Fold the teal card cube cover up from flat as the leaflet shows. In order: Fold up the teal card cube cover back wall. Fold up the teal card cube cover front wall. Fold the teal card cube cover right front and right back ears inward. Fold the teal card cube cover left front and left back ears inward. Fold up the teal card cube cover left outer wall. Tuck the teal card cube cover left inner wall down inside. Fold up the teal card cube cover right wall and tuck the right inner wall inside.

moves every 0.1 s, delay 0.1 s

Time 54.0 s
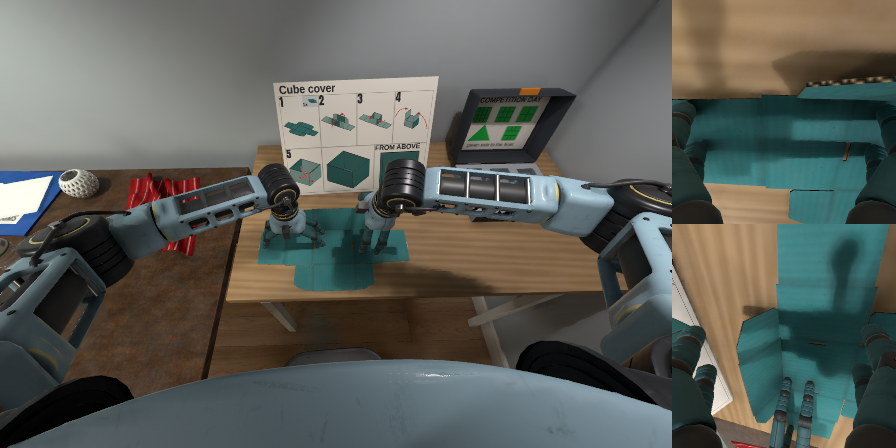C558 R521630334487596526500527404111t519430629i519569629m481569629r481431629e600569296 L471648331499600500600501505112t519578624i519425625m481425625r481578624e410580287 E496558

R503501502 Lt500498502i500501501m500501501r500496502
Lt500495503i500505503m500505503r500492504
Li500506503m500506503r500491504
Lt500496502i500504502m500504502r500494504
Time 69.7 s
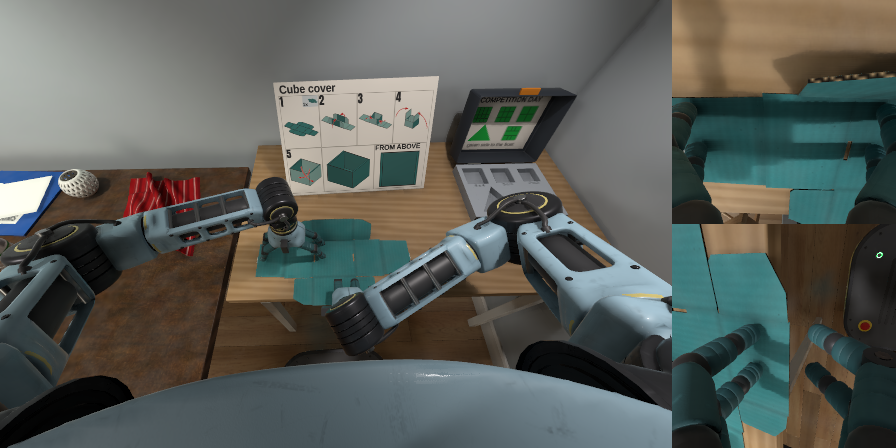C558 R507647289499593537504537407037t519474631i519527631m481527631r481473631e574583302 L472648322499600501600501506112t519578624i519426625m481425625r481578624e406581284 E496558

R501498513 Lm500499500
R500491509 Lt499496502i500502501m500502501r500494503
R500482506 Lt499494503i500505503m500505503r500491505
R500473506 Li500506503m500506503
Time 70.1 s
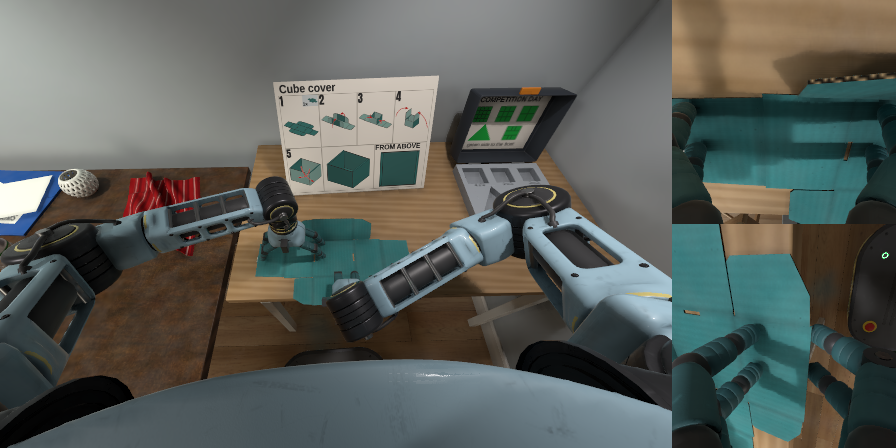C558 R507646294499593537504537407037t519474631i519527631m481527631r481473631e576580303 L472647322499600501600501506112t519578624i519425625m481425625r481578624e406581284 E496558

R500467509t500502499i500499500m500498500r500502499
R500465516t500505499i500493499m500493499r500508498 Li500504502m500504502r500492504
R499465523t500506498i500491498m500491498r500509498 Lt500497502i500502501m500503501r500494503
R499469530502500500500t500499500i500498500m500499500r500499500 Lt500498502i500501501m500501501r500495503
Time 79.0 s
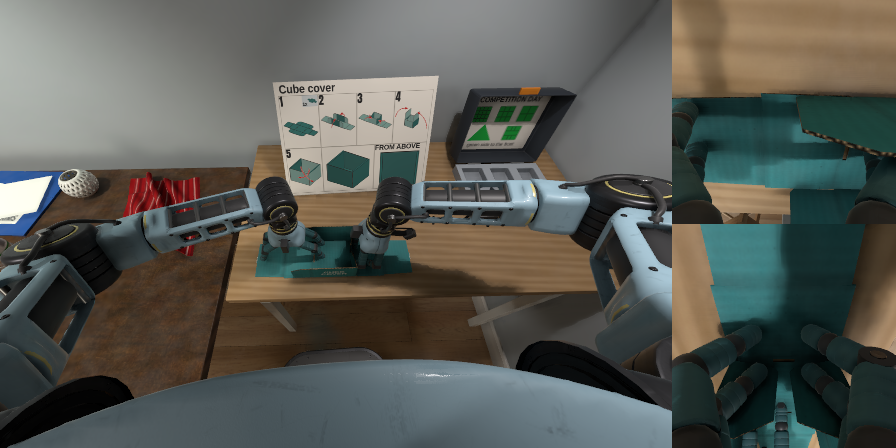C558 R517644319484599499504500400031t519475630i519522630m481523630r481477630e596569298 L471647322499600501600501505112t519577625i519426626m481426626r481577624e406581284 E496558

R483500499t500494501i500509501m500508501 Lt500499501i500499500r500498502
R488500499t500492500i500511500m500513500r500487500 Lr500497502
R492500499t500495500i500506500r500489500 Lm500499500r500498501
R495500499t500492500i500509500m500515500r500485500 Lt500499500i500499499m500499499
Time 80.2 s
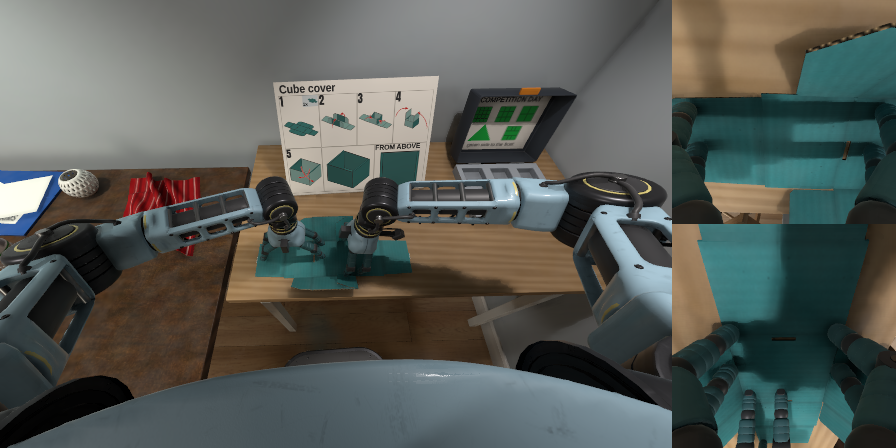C558 R511644319483599499504500400069t519457631i519543631m481550630r481451630e592570301 L472647322499600501600501505112t519577624i519425626m481426626r481577624e406581284 E496558

R513499500500500502500i500497500m500493501e513494494 Lt499499500i500500499m500499499r500498501
R520499500500500505500m500494500r500505500 Li500499500
R524499501500500507500t500497500i500503500m500499500r500501500 Li500499500m500499500r500498501
R526499501500500510500t500496500 Lt500496502i500504502m500503502r500494503
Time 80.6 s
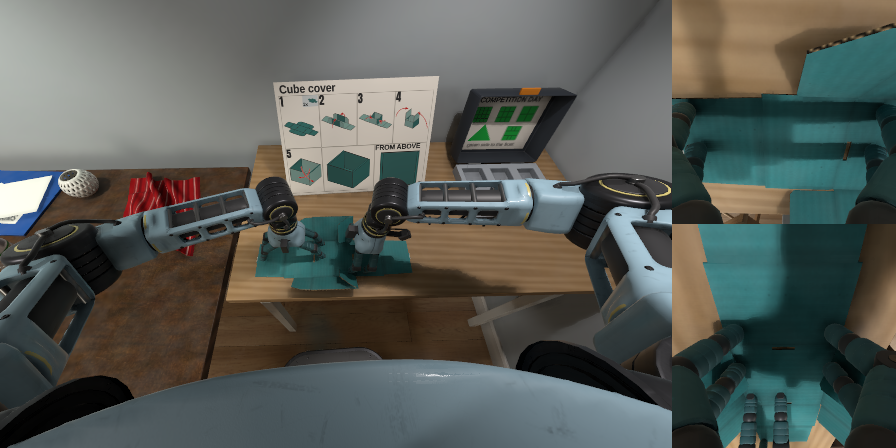C558 R515644319480598499504500400063t519461631i519540631m481542631r481458631e595569299 L472648322499600500600501505112t519577624i519425625m481425625r481578624e406581284 E496558

R525499501500500510500t500497500m500501500r500499500 Lt500495503i500506503m500505503r500492504
R518499500500500508500 Li500506503m500506503r500492504
R510499500 Lr500492504
Lt500497502i500504502m500504502r500494503
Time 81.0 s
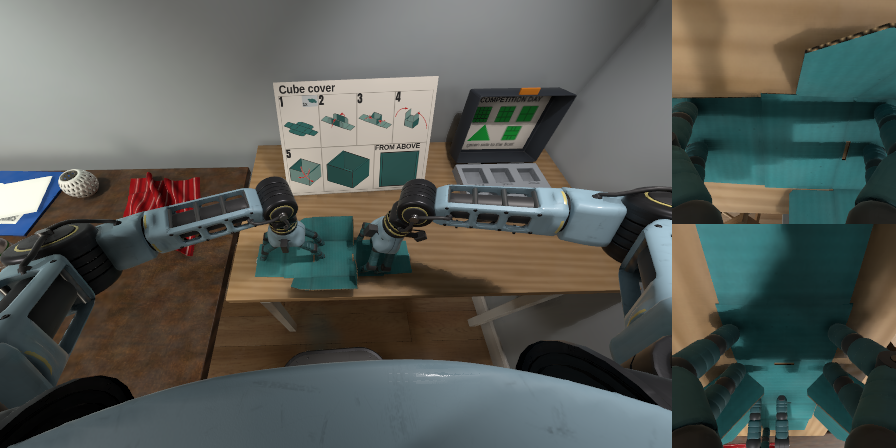C558 R522643319470595499504500400069t519457631i519543631m481543631r481458631e604568292 L471647322499600501600501505112t519576624i519426626m481426626r481577624e406581284 E496558

Lt500498501i500502501m500502501r500496502
Lt500499501i500501500m500501500r500497502
Li500499500m500499500r500497502
R500499499500501500500t500497500i500503500m500503500r500497500 Lt500499500i500499499r500498501
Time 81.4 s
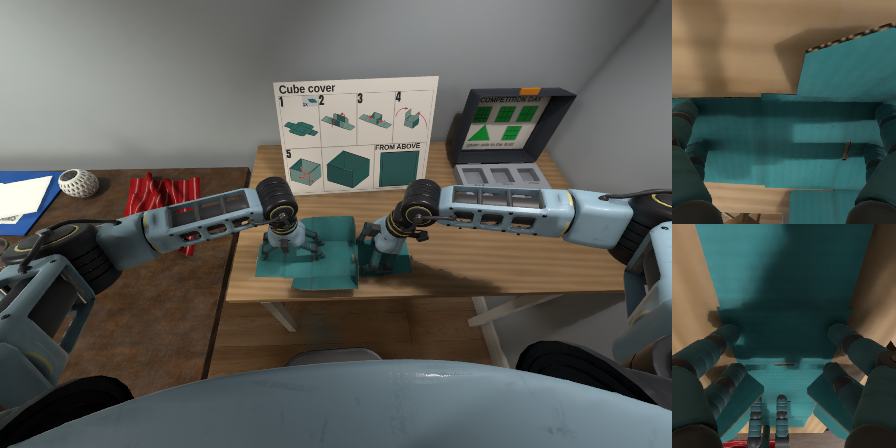C558 R522643319469595499504500400069t519457631i519543631m481543631r481457631e606567291 L471647322499600501600501505112t519577624i519426626m481426626r481578624e406581284 E496558

R500498497501501502500 Li500498499m500499499r500498501
R500496494503502503500t500495500i500505500m500506500r500494500 Lm500499499
R501495491505502505500t500495500i500505500m500505500r500495500 Lt500499501i500499500
R500493489506503506500t500495500i500506500m500506500r500494500 Lt500496503i500505503m500505503r500493504
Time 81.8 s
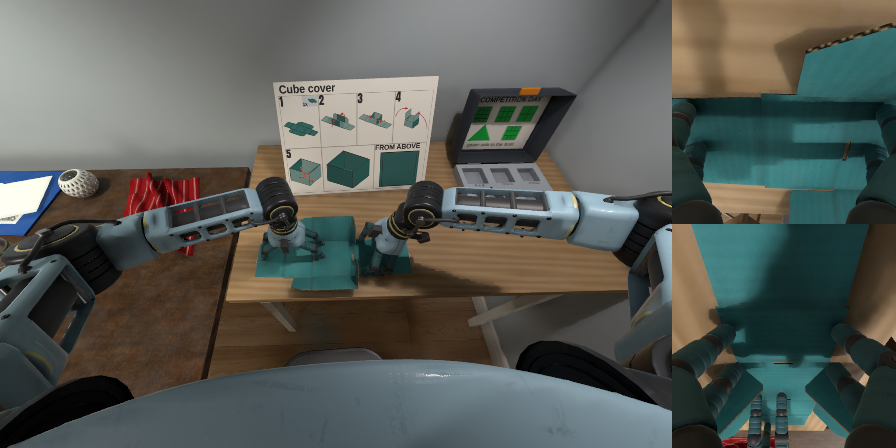C558 R522643318468595501503502400077t519453631i519546631m481547631r481453631e607567290 L471648322499600500600501505112t519577624i519425625m481425625r481578624e406581284 E496558

R501493489507503507500t500494500i500506500m500506500r500494500 Lt500495503i500506503m500506503r500492504
R501492489507503507500t500495500i500506500m500506500r500494500
R501493489507503507500t500494500i500507500m500507500r500493500 Lt500497501i500503501m500503501r500495503
R500494488507504507500t500495500i500506500m500506500r500494500 Lt500498501i500501500m500501501r500496502
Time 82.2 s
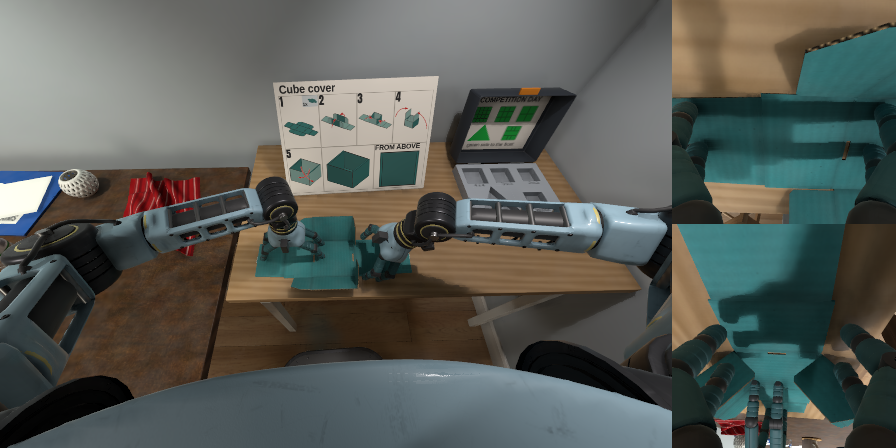C558 R523640315461592509499509400091t519446631i519553631m481553631r481447631e611567285 L471647322499600501600501505112t519576625i519426626m481426626r481577624e406581284 E496558

R500495489507504507500t500493500i500507500m500507500r500493500 Lt500499501i500500499m500500501r500497502
R500495489507504508500t500494500i500506500m500506500r500494500 Lm500499500
R500495490507503508500t500493500i500507500m500507500r500493500 Lr500498501
R500496490508504507500t500495500i500506500m500506500r500494500 Lt500499500i500499500
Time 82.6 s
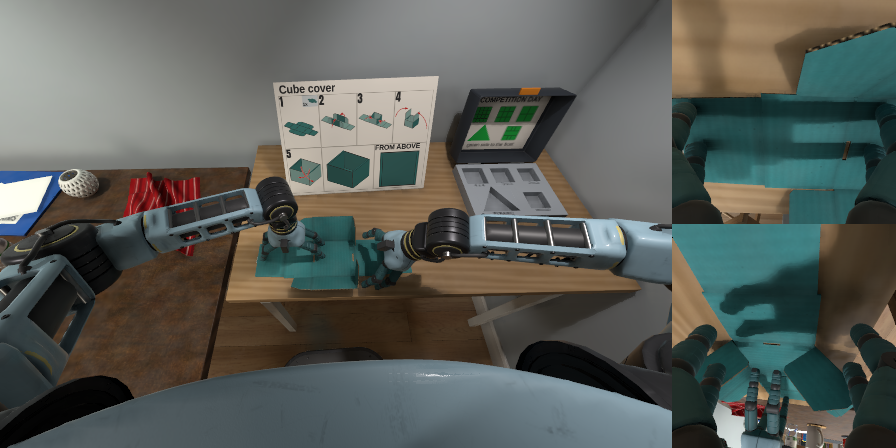C558 R523639312454587518494517402107t519438631i519561631m481562631r481439631e615566279 L471647322499600501600501505112t519577624i519425625m481425626r481577624e406581284 E496558

R498497490508504507500t500494498i500507498m500507498r500493498 Lm500499499
R494497489508505507500t500495497i500506497m500506497r500494497 Li500499500r500499501
R490498490509505507500t500493496i500507496m500507496r500493496 Lt500499501i500501501m500501500r500497502
R487498491509505507500 Lt500496503i500505503m500505503r500493504
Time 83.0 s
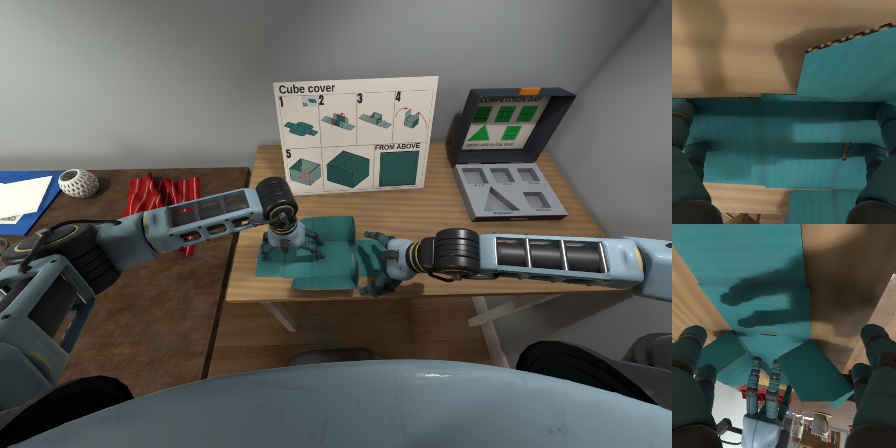C558 R522638309449581527488525404111t519431629i519569629m481569629r481431629e618567274 L471648322499600500600501505112t519577624i519425625m481425625r481578624e406581284 E496558

R483498495507504506500t500493496i500507496m500507496r500493496 Lt500495503i500506503m500506503r500492504
R480498501505503505500t500494496i500506496m500506496r500494496 Lt500496502i500504502m500504502r500493503
R479499511502502503500t500493495i500507495m500507495r500493495e488510517 Lt500498501i500502501m500502501r500495502
R481500520499500503500t500496497 Li500501500m500501500r500497502
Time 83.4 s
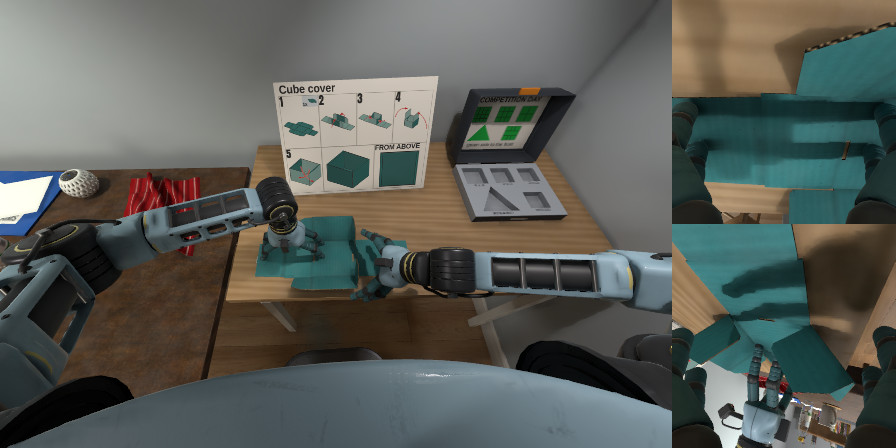C558 R516637309445576535482531406111t519423624i519577625m481577625r481423625e618571273 L471647322499600501600501505112t519576625i519426626m481426626r481577624e406581285 E496558

R485502531495497502500t500493496i500508495m500507495r500492495 Lt500499501i500499500m500499500r500498502
R488504538492494502500m500506496
R489507537488491502500t500493495i500508495m500509494r500492495 Lt500499500i500499499r500498501
R488508530484488502500t500495497m500508495 Li500499499m500499499
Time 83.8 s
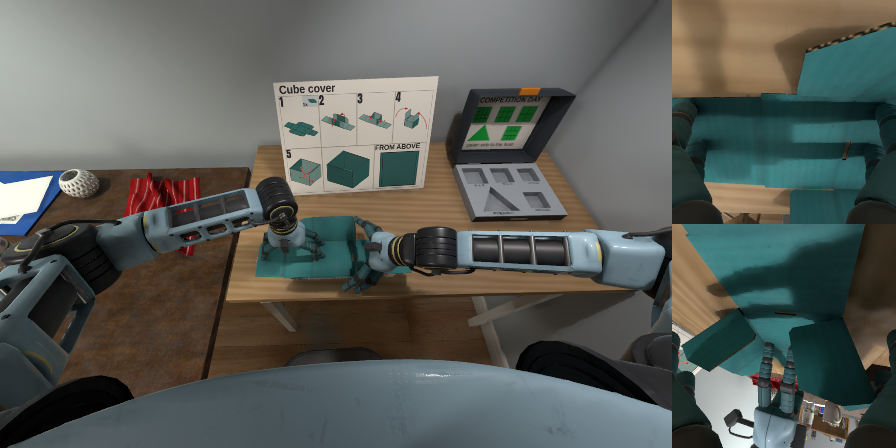C558 R512638318443577529485525404111t519415620i519584620m481584620r481416620e613571280 L471648322499600501600501505112t519577625i519425626m481425626r481578624e406581285 E496558

R488508520482486502500t500497498
R488506512481485502500m500505497
R489504505481485502500m500502498 Lt500498501i500502501m500502501r500496502
R490502502482486503500t500505503i500496502m500501499r500504503 Lt499495503i500506503m500506503r500492504
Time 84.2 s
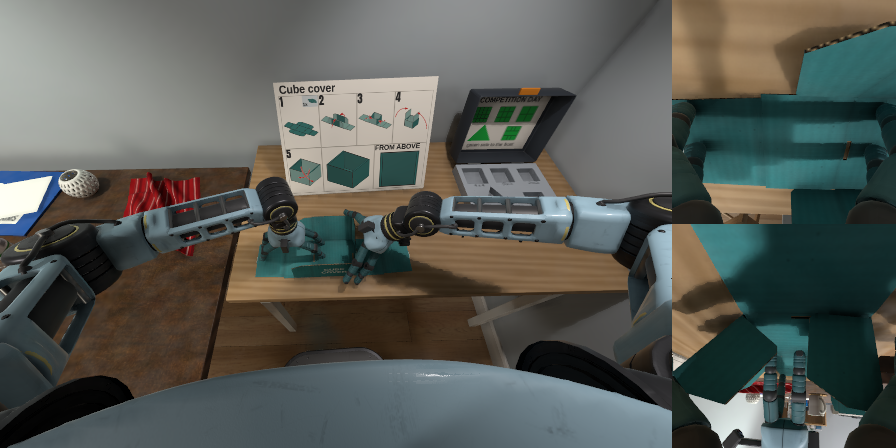C558 R508641323439579505499506400111t519411617i519588618m481595613r481411617e606568290 L471648322499600501600501506112t519577624i519425625m481425625r481578624e406581285 E496558

R493500499487490503500t500503502i500496503m500495505 Lr500491504
R496499496t500503503i500493505m500493506r500509506 Li500506503m500506503
R499498493496497501500 Li500505502r500492504
R500497490 Lt500497501i500503501m500503501r500495503
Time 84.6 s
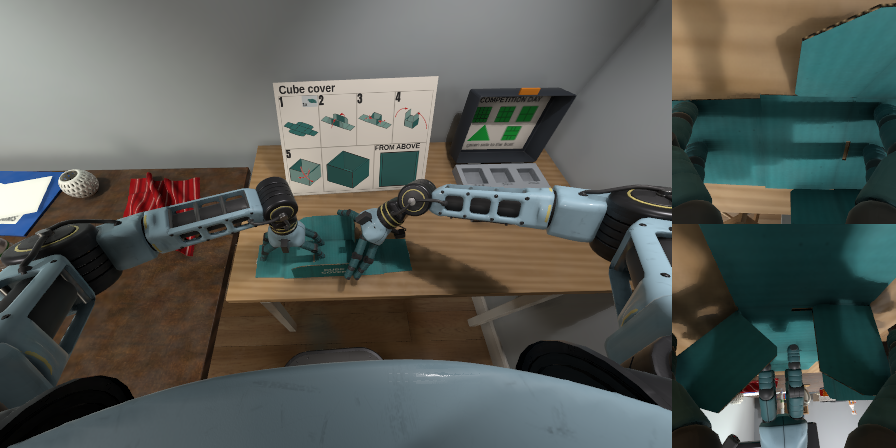C558 R507641324437577490509494401111t519414619i519583621m481592615r481410616e602569294 L471648322499600501600501506112t519576625i519426626m481426626r481577624e406581284 E496558

R500496490498499501500 Lt500498501i500501501m500501501r500496503
R501496489499499501500 Lt500499501i500499500r500497502
R501497489500500501500m500498501 Lt500497502i500503502m500503502r500494504
R502497489501501501500 Lt500498502i500502501m500503501r500495503
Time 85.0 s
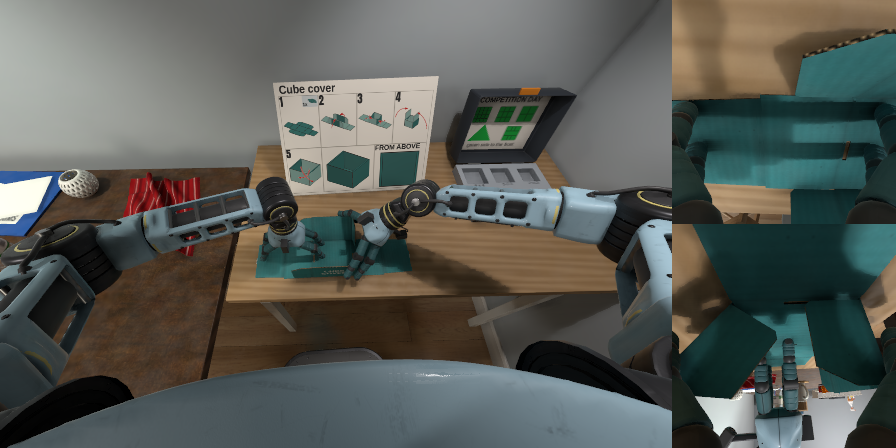C558 R507639322436576490509494401111t519415620i519580623m481587619r481412618e604568292 L471648322499600501600501506112t519577624i519426626m481425626r481577624e406581284 E496558

R501498490502502501500m500499501r500507505 Lt500498501i500501500m500501500r500496502
R501498491502503501500 Lt500499500i500499499r500497501
R501498492502503501500 Lm500499499
R501499493503504501500 Lt499499500i500498499r500498501
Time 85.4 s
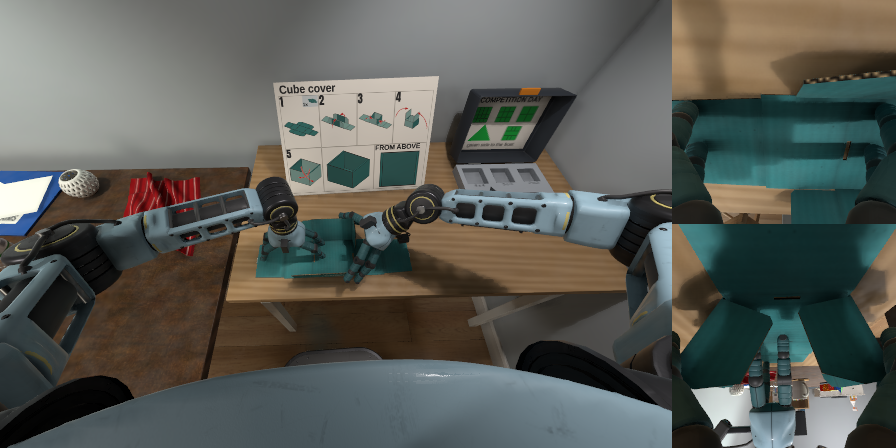C558 R508638320434575494507498400111t519415621i519580623m481586620r481414619e606567291 L472648322499600501600501506112t519577624i519426626m481426626r481578624e406581284 E496558

R500500494502503501500t500503501i500497501m500497501r500507504 Lt499498501i500500501m500501500r500496502
Lt500496503i500504502m500505503r500492504
Rt500503501i500497501m500497502r500506503 Lt500495503i500505502m500506503r500491504
Rt500504501i500496501m500496502r500506503 Lm500505503r500492504
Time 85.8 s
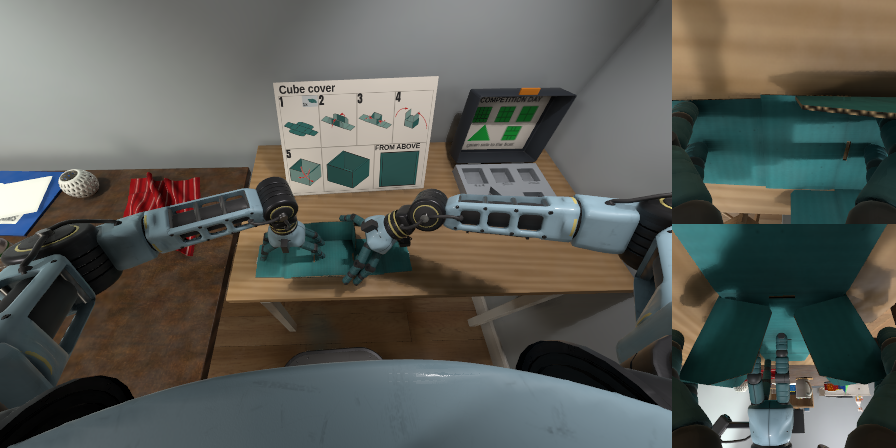C558 R508637319433575498504500400111t519418622i519578624m481584621r481419622e608567289 L471648322499600501600501506112t519577624i519427626m481426626r481577624e406581284 E496558

Rt500504502i500495502m500495503r500507503 Lt500497501i500502501m500502501r500494503
R499500500500500500500t500506503i500493503m500492504r500509504 L499500500500500500500
Rr500508504
Rt500505502i500495503m500493503r500507504
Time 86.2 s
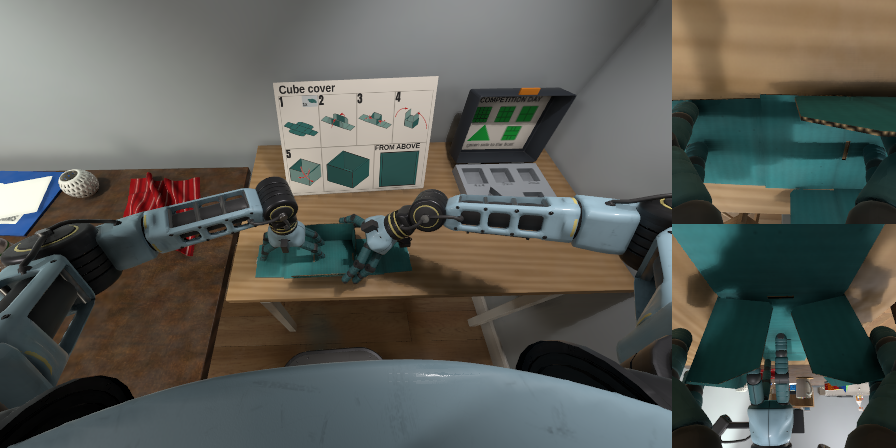C558 R508637319433574498504500400111t519424624i519572626m481579623r481425625e608567289 L471647322499600501600501506112t519576625i519427626m481426626r481576624e406581284 E496558

Rt500503502i500496503
Rm500496502r500505503 L499501499
Rt500504503i500494503m500494503r500506503
Rt500504502m500494503r500506503 Lr500496502
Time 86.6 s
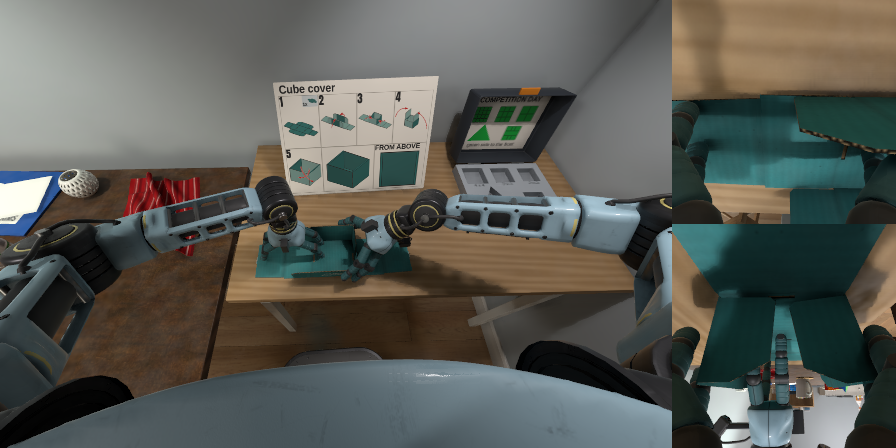C558 R508637319433574497504500400111t519428627i519569628m481574625r481430628e608567289 L472647322499600501600501506112t519575625i519427626m481426626r481575625e406581284 E496558

Rt500507504i500492504m500491505r500508504
Rt500507503i500492503m500491504r500508503 Li500501501r500497502
R499500498t500513504i500484504m500484507r500515504 L498505498500501502500
R499501498t500506501i500501500m500492502r500500501 L496508497499501503500t500499501
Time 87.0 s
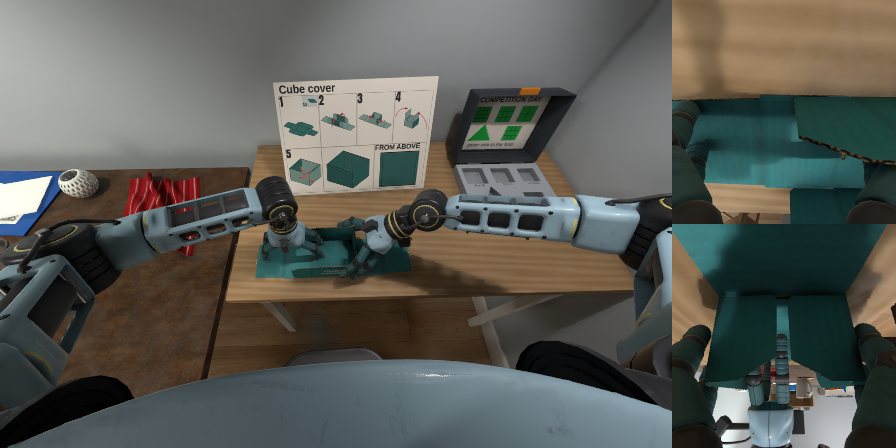C558 R508637319433574498504500400109t519436631i519562632m481565630r481437631e608567289 L472647322499600501600501506112t519575625i519427626m481427626r481575625e406581284 E496558

Rt500501500i500503499m500499500r500501500 Lt500500501m500501501
Rt500502501i500495501m500495501r500508502 Li500499499m500499500r500498501
Rt500508503i500485503m500486503r500518504 Lt499500500i500498499r500498501
Rt500512503i500480503m500480503r500522504 Lm500498499r500498501
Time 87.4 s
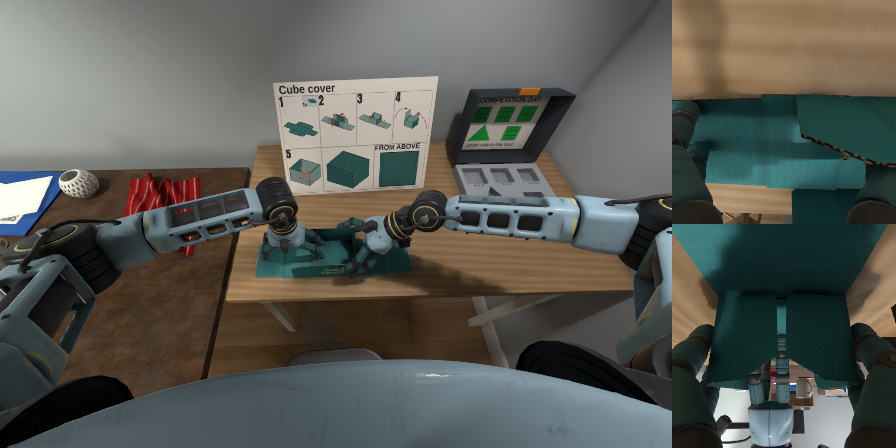C558 R508638319433574498504500400102t519440632i519558633m481558632r481440632e607567289 L471648322499600501600501505112t519577625i519427627m481427626r481577624e406581284 E496558

Rt500511502i500484502m500483502r500520503 Li500497499
Lm500497498r500499501
Rm500485502 L498507498i500498499
Ri500484502
hold
Li500501500m500501501r500496502
L498506498t500498501
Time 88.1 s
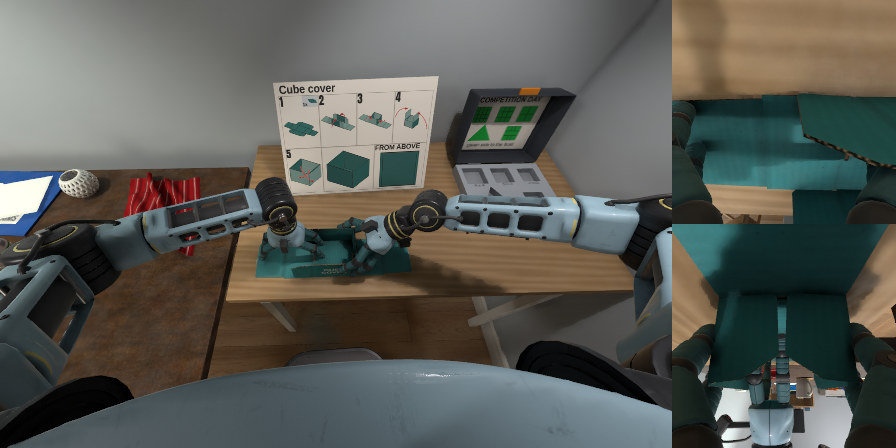C558 R508638319433574498504500400098t519442632i519556633m481556633r481442632e608567289 L471648322499600501600501505112t519577624i519425625m481425625r481578624e406581284 E496558

L498503497t500499500i500499499m500499500r500498501
L499496495499500502500t500501500i500497499m500498499r500500501
L499478491499498500500t499502500i500496498m500496498r500501500
L499459487499495497500t499499501i500499500m500499500r500499501
R499500498 L498447487500489494500t500495502i500509504m500509504r500491504
L496448489499484492500t500491504i500515507m500516507r500486507
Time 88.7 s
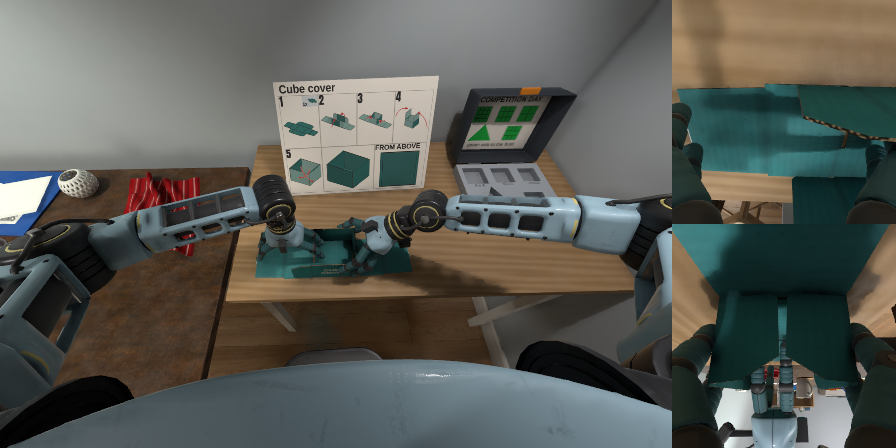C558 R508637318433574498504500400098t519442632i519556633m481556633r481442632e608567288 L471643320500600500600500507112t519579624i519422624m481422624r481579624e404579283 E496558

L496459493498479492500t500496503i500504502m500503502r500496503
L496472496498477492500t500499501i500502501m500502501r500497501
L497484497497475493500i500496499m500495499r500503499
L498492497496475494500i500497499m500497499
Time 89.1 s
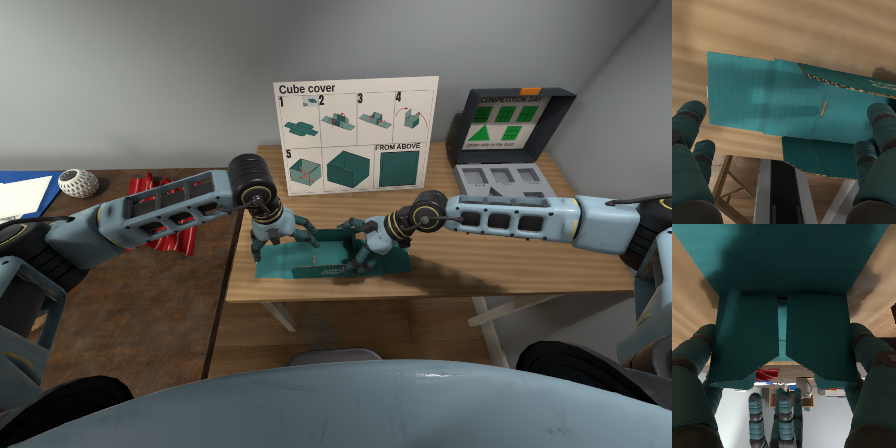C558 R508637318433574498504500400098t519442632i519556633m481556633r481442632e608567289 L470629318508600500596492526112t519572627i519431628m481431629r481570628e399576281 E496558

L498496498495475495500
L498498498495475496500t500500501
L498499499495475496500
L499499499496474496500m500501500r500499500
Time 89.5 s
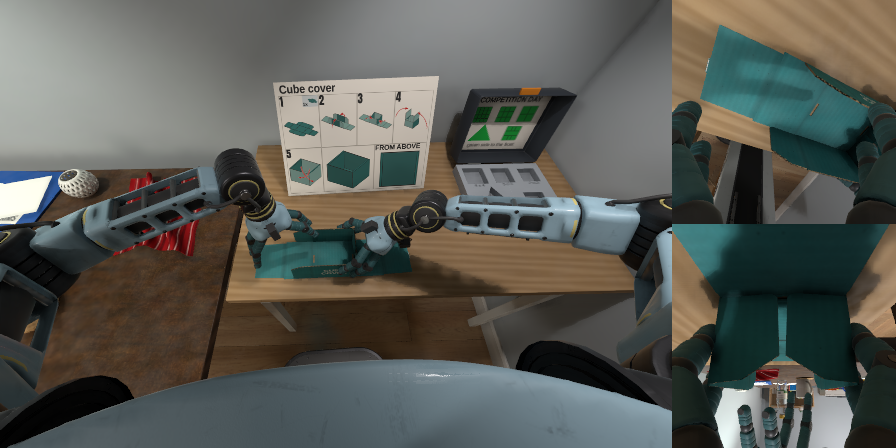C558 R508638318433574498504500400098t519442632i519556633m481556633r481442632e608567289 L470627317514599499585488552112t519573627i519428628m481428628r481572628e396576279 E496558

L499499498496474496500t500496501i500507503m500508503r500492503
L499499498496475495500t500497501i500501500m500501500r500499500
L499499499496475495500t500494502i500506502m500505502r500494502
L499500499496475495500t500501500i500499500m500498500r500502500
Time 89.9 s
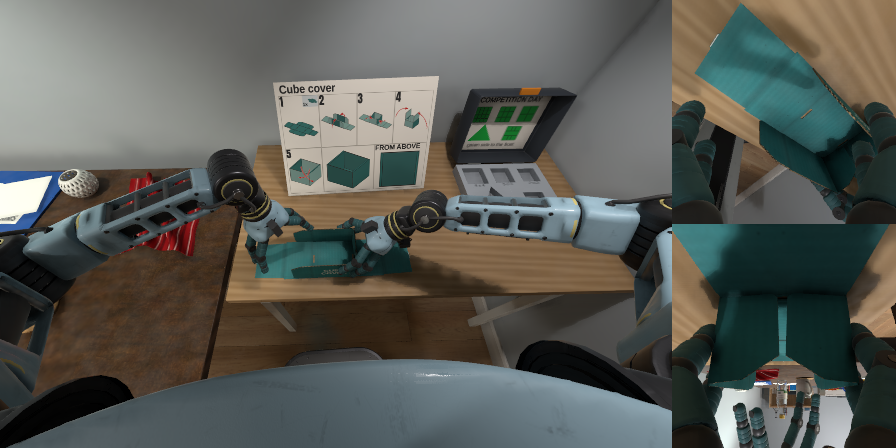C558 R508638318433574498504500400098t519442632i519556633m481556633r481442632e608567289 L470626317519598499566488574112t519570628i519431629m481432629r481568629e395577276 E496558

L500500499495475496500i500498500m500498500
L500500499495475496500t500500501i500500501m500500501r500501501
L500502498494475496500i500501501m500501501r500499501
L501505499494475495500t500498501
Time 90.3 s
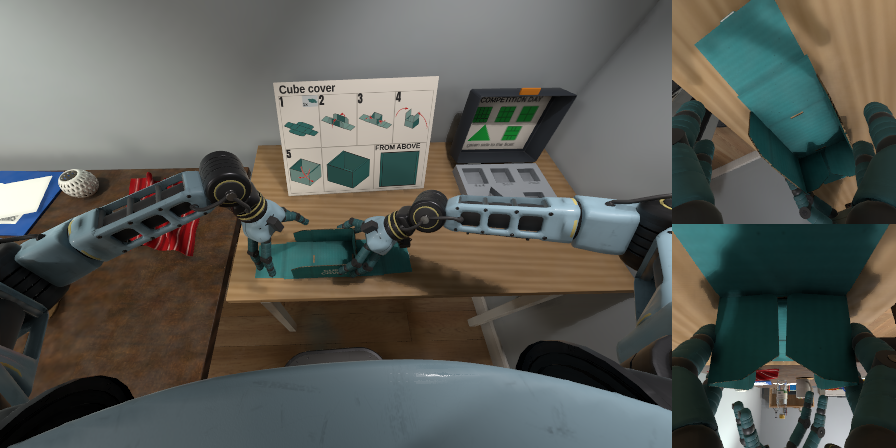C558 R508638318433574498504500400098t519442632i519556633m481556633r481442632e608567289 L470626317524597500543489590112t519570629i519430629m481430629r481570629e393578274 E496558

L502509499494475495500
L503514499493475495500t500498501i500502501m500503501r500496502
L503517499493475496500t500494502i500507503m500509503r500491503
L504519499493477495500t500495501i500505501m500506501r500494501
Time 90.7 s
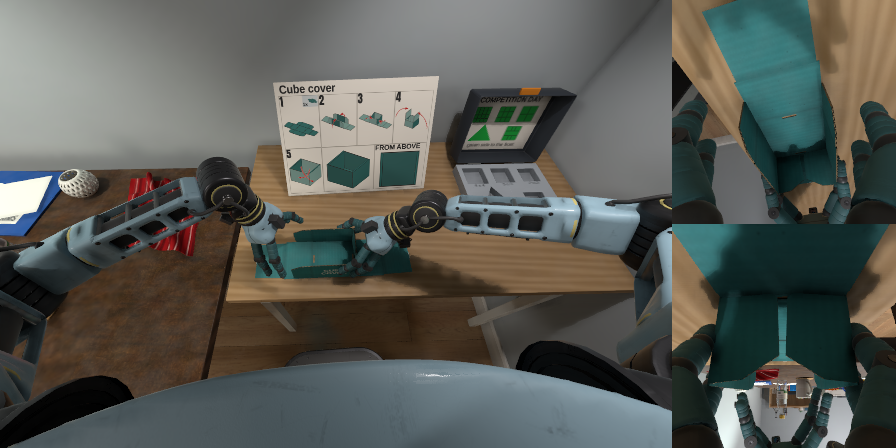C558 R508638318433574498504500400098t519442632i519556633m481556633r481442632e608567289 L470629317529596501517494598112t519568630i519432630m481432630r481568630e392580272 E496558

Ri500483503m500483503r500517503 L504521500495484493500t500496500i500504500
L503521499498491490500t500497501i500505501m500504501r500496501
L501517499500496490500t500496500i500504500m500504500r500497500
L500511499501499490500i500504499r500497499
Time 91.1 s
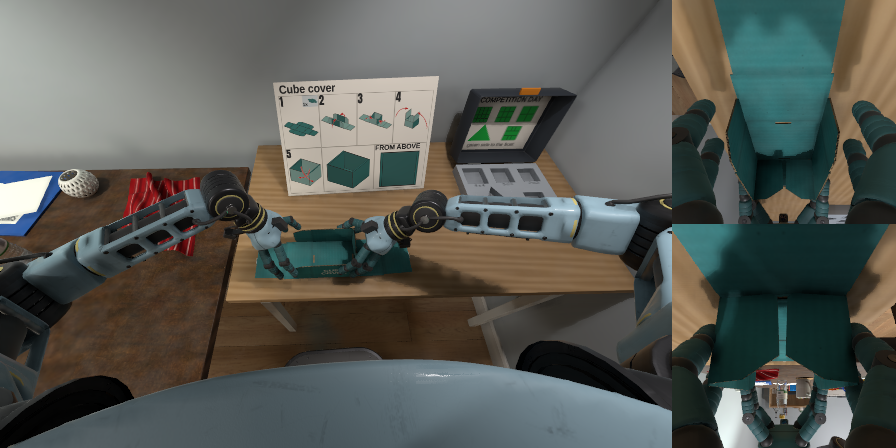C558 R508638318433574498504500400098t519442632i519557633m481556633r481442632e608567289 L472635317535594501497501600107t519562632i519438631m481439632r481561632e392583269 E496558

L501506500501500491500t500497499i500503499m500502499
L501504499500500492500t500491499i500509499m500509499r500492499
L501503500500500493500t500498500i500505501m500504501r500496501
L501503499500500493500t500495501i500510502m500510502r500491502
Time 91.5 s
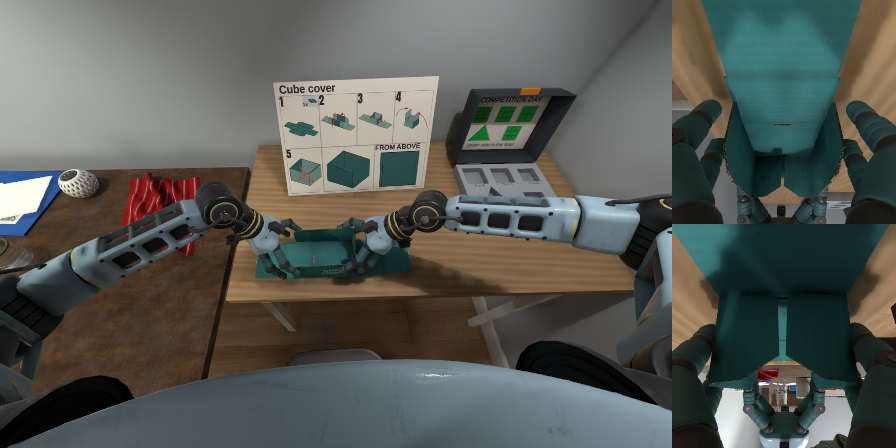C558 R508638318433574498504500400098t519442632i519557633m481556633r481442632e608567289 L472638317545589502496500600095t519555631i519444631m481443631r481557631e391584265 E496558

L501502499501500493500t500493502i500514502m500514502r500486502
L502502499501500493500t500494501i500509501m500511501r500490501
L502502499501500493500t500494501i500510501m500512501r500488501
L502502500500500493500t500499500i500501500m500504500r500496500
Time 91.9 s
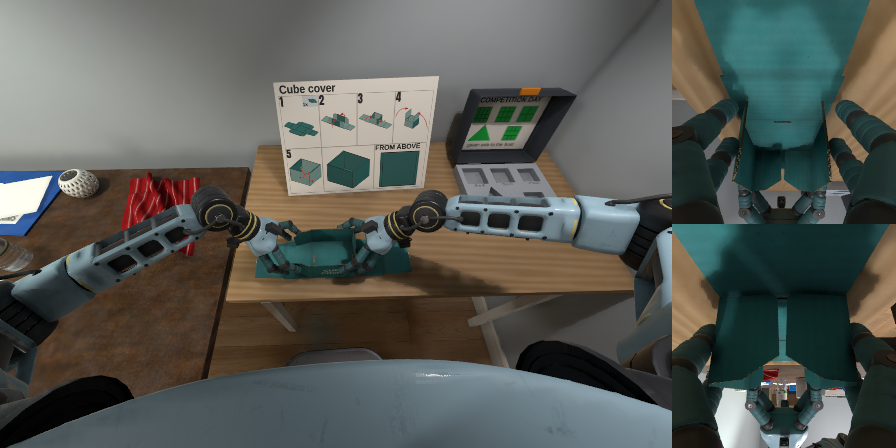C558 R508638318433574498504500400098t519442632i519556633m481556633r481442632e608567289 L473639317551586502496500600075t519548633i519457633m481453633r481547633e390584263 E496558

L502502499500500493500t500497500i500505500m500507500r500493500
L502502499500500493500t500502500i500498500m500501500r500499500
L503502499501500493500t500498500i500503500m500506500r500495500
L503502500501500493500i500504500m500507501r500494501
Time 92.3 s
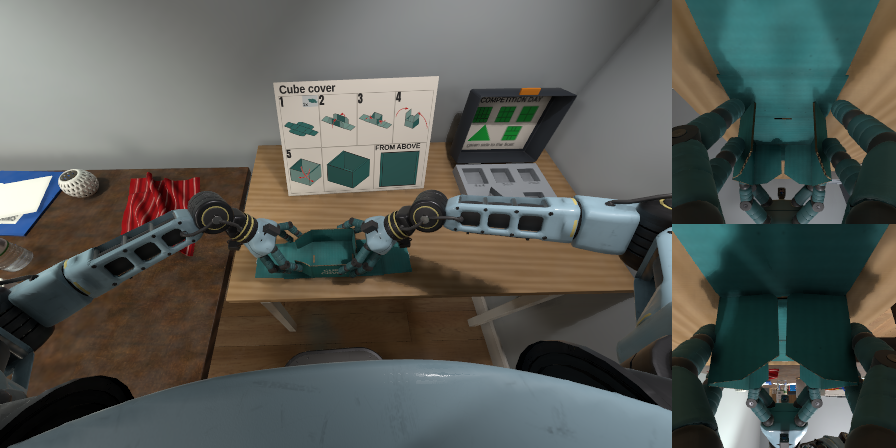C558 R508638318433574498504500400098t519442632i519556633m481556633r481442632e608567289 L473639317558582502496501600069t519546633i519460633m481457633r481543633e389585261 E496558

Lt500490498i500512497m500514498r500487498
Lt500489498i500512497m500514497r500487497
Lt500487497i500514496m500516496r500484496
Lt500486498i500513497m500516496r500484496
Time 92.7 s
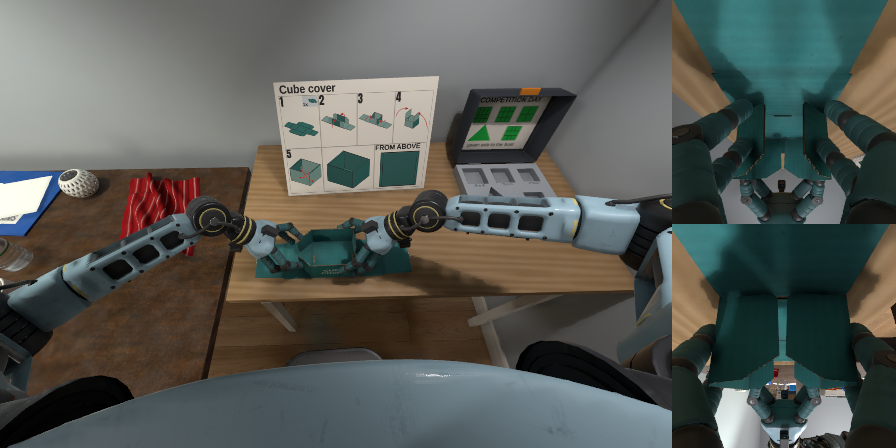C558 R508638318433574498504500400098t519442632i519557633m481556633r481442632e608567289 L474640317562578503496500600052t519538631i519469631m481466632r481535632e389586260 E496558

L500499499t500499500i500494500m500497500r500502500
Lt500504501i500490502m500491501r500508501
Lm500488501r500511501
Lm500491501r500508501
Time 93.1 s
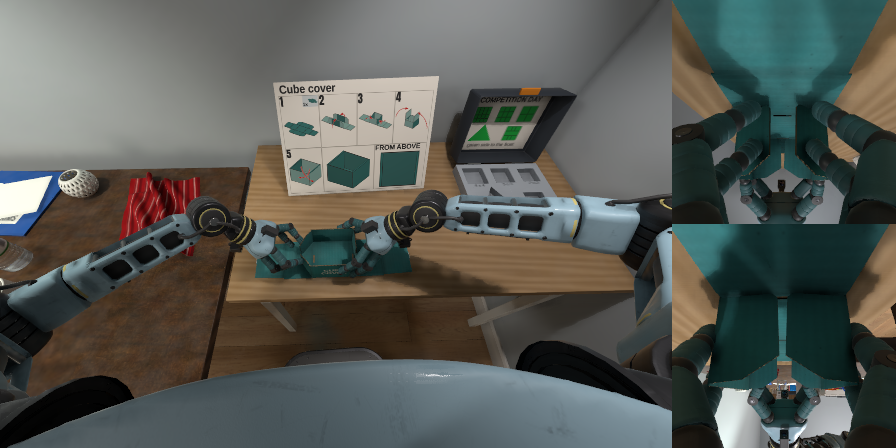C558 R508638318433574498504500400098t519442632i519557633m481556633r481442632e608567289 L474640317563578503496500600043t519531631i519472630m481471631r481530631e389586260 E496558

Li500498500
hold
Lt500499500i500501500m500496500r500503500
L501500499500500499500t500498500i500504500m500503500r500497500
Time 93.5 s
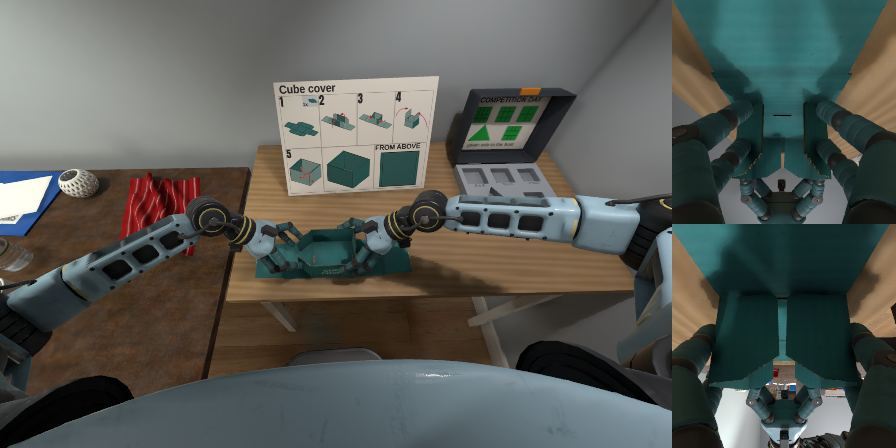C558 R508638318433574498504500400098t519442632i519557633m481556633r481442632e608567289 L474640317563578503496500600050t519533631i519467631m481462631r481537631e389585260 E496558

L502501499500500496500t500494500i500510499m500511499r500490499
L504501499500500494500t500491499i500514497m500517498r500484498
L505502499500500493500t500491498i500514496m500517497r500483497
L508503499500500492500t500500499i500501499m500503499r500496499
